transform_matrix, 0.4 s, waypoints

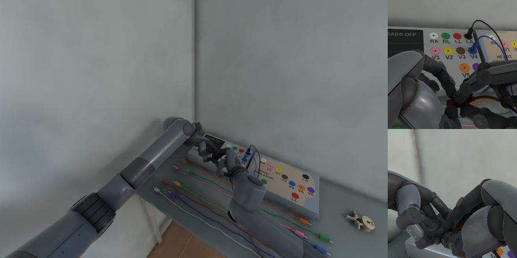R 587 -72 173, 52 55 -66, 85 -41 32, 2, tips 17 39 122, 24 58 124, 6 57 124, -13 40 60. L 600 -61 153, -51 -49 -71, -85 40 35, 2, tips 16 -33 108, 25 -58 110, 6 -45 63, -14 -43 57. Base. Camera 137 2 668, 80 2 -61, 3 -100 0
right matrix: 0.093 0.850 0.518 0.587 0.726 -0.414 0.549 -0.072 0.681 0.325 -0.656 0.173; gripper: 0.002; thumb: 0.017 0.039 0.122; index: 0.024 0.058 0.124; middle: 0.006 0.057 0.124; ring: -0.013 0.040 0.060
left matrix: -0.112 -0.850 -0.515 0.600 -0.777 0.398 -0.488 -0.061 0.619 0.345 -0.705 0.153; gripper: 0.002; thumb: 0.016 -0.033 0.108; index: 0.025 -0.058 0.110; middle: 0.006 -0.045 0.063; ring: -0.014 -0.043 0.057
base: 0.000 0.000 0.000

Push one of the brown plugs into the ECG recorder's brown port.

right matrix: 0.093 0.850 0.518 0.587 0.726 -0.414 0.549 -0.072 0.681 0.325 -0.656 0.174; gripper: 0.000; thumb: 0.021 0.068 0.108; index: 0.023 0.041 0.117; middle: 0.006 0.041 0.116; ring: -0.013 0.041 0.058
left matrix: -0.112 -0.850 -0.515 0.607 -0.777 0.398 -0.488 -0.052 0.620 0.346 -0.704 0.157; gripper: 0.010; thumb: 0.016 -0.028 0.107; index: 0.026 -0.065 0.110; middle: 0.006 -0.044 0.070; ring: -0.014 -0.042 0.062
